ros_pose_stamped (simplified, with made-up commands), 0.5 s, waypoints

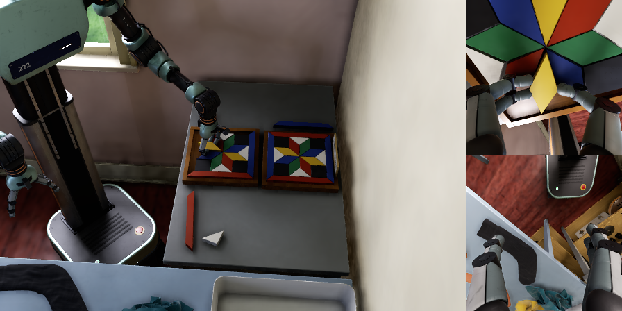R 262 -244 170, 0 0 -100, 0 100 0, 126, tips 0 -75 146, 12 74 147, -12 74 147. L 395 377 34, 0 0 -100, 35 -94 0, 33, tips 0 27 129, 12 -23 130, -12 -25 131. Base. Camera 1350 -403 1402, -48 45 -75, 69 72 -1
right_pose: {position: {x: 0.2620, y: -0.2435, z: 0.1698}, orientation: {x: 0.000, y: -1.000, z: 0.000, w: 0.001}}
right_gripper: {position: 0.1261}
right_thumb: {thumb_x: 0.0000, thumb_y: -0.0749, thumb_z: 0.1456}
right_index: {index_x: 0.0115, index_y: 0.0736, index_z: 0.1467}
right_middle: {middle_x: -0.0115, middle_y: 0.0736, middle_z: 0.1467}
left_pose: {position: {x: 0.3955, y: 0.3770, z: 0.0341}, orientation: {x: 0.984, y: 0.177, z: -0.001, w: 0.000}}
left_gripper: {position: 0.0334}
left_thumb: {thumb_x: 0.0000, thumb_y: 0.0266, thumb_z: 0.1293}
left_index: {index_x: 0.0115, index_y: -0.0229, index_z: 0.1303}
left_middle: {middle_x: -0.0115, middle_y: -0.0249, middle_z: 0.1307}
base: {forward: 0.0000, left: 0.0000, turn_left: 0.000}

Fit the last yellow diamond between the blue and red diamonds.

right_pose: {position: {x: 0.2617, y: -0.2430, z: 0.1700}, orientation: {x: 0.000, y: -1.000, z: -0.001, w: 0.001}}
left_pose: {position: {x: 0.4000, y: 0.3792, z: 0.0336}, orientation: {x: 0.984, y: 0.177, z: -0.001, w: 0.000}}
left_gripper: {position: 0.0300}
left_thumb: {thumb_x: 0.0000, thumb_y: 0.0261, thumb_z: 0.1288}
left_index: {index_x: 0.0115, index_y: -0.0224, index_z: 0.1298}
left_middle: {middle_x: -0.0115, middle_y: -0.0244, middle_z: 0.1302}
base: {forward: 0.0000, left: 0.0004, turn_left: 0.000}
